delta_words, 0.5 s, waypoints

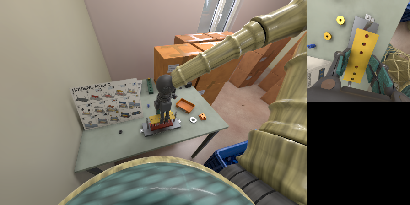R 51 502 370, 0 100 -1, 27 0 -96, 53. Base. Head -13 46. Camera 624, 0 72 69, 100 0 0

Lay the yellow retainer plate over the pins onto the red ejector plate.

R left 1 down 10 away 2 tipaway 0 close 9 B500500500
